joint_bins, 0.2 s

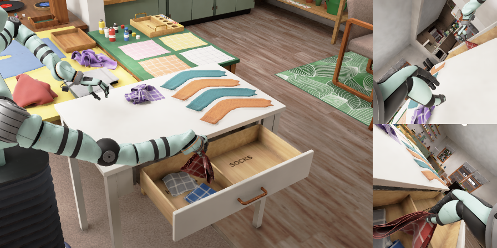R joints 55 24 8 36 71 -59 -36, 718 -293 887, 24 14 -96, 85 45 28, 0, tips 12 29 106, 16 41 105, 3 43 106. L joints 78 77 -99 123 0 -35 112, 508 183 967, 36 -22 -91, -78 46 -42, 23, tips 13 -22 104, 17 -57 106, 3 -57 105. Torso joints 288. Base. Camera -34 -1321 1853, 46 70 -55, 84 -54 2

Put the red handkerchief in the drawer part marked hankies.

122 127 128 134 127 130 126 0 128 128 128 128 128 128 128 128 128 128 128 128 128 128 128 128 72 128 128 128 128 128 128 128 128 128 128 128 128 128
